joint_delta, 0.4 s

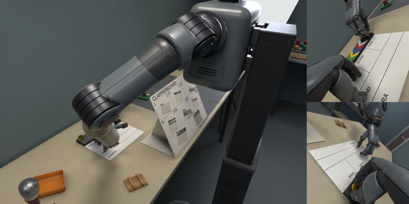R joints 58 25 -102 42 -31 46 72, 532 -29 43, -1 0 -100, -17 99 0, 16, tips 16 28 123, 25 60 124, 6 61 125, -14 43 57. L joints 34 58 -91 93 -12 -20 84, 459 170 20, -1 0 -100, -85 53 1, 38, tips 17 -19 124, 26 -73 125, 6 -74 124, -13 -40 66. Torso joints 853. Base. Camera -115 779 711, 41 -77 -49, -87 -49 4

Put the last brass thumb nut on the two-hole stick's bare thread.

R494486500475505507491485t501515496i499493498m500491496r500500500 L490493504486492504501509t499507500i500496500m500500500r500500500 B500500500
